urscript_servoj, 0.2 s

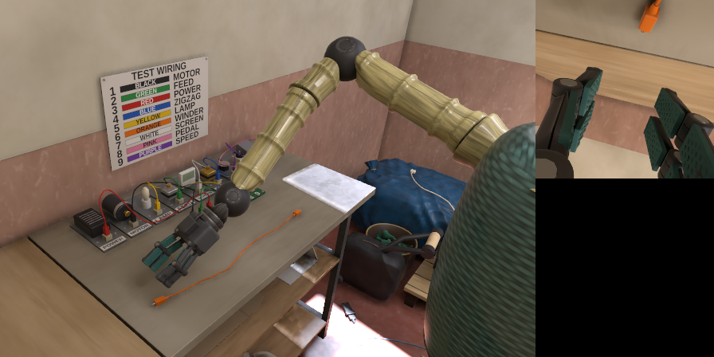R joints 109 19 49 106 -21 11 127, 746 191 102, 34 79 -52, -92 39 0, 53. Torso joints 681. Base. Camera 238 750 773, 36 -79 -50, -89 -46 7
servoj([1.9015, 0.3232, 0.8558, 1.8586, -0.3610, 0.1905, 2.2173])
rq_move(135)
set_torso([0.681])
set_base([0.000, 0.000, 0.0000])

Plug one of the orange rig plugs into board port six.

servoj([1.8578, 0.3136, 0.8615, 1.8497, -0.3698, 0.2396, 2.2072])
